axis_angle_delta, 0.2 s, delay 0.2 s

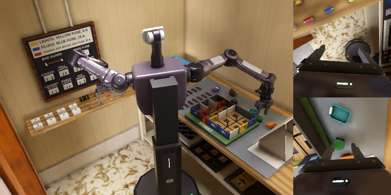R 58 -717 67, 0 0 -100, 18 -98 0, 59. L 443 350 151, 0 0 -100, 0 -100 0, 110. Base. Camera -1181 199 1189, 83 -8 -56, -15 -99 -8

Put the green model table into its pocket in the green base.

right position: 0.0 0.2 -0.1; rotation: 0.01 0.01 -1.00 9.9; gripper: 6.6
left position: 0.0 0.0 0.0
base: 0.0 0.0 0.0
